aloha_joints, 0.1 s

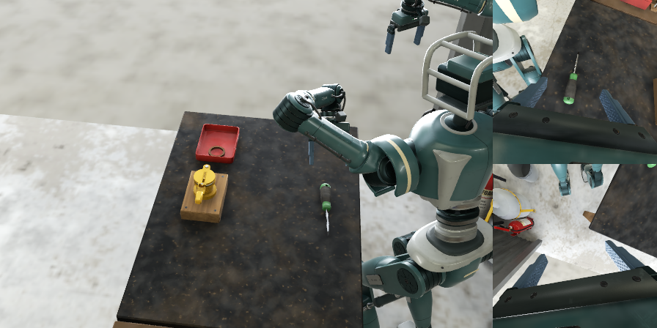R joints 152 20 -120 80 -35 100 -132, 402 -108 1215, 0 0 -100, 0 100 0, 110. L joints -42 135 45 126 -44 104 -149, 234 267 996, -59 34 -73, 50 86 -1, 100. Torso joints 324. Base. Camera -790 1152 2204, 64 -37 -68, -48 -88 2
[-0.738, 2.362, 0.785, 2.198, -0.766, 1.808, -2.603, 0.91, 2.651, 0.349, -2.102, 1.391, -0.603, 1.741, -2.299, 1.00, 0.324, 0.000, 0.000, 0.000]

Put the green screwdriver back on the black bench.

done
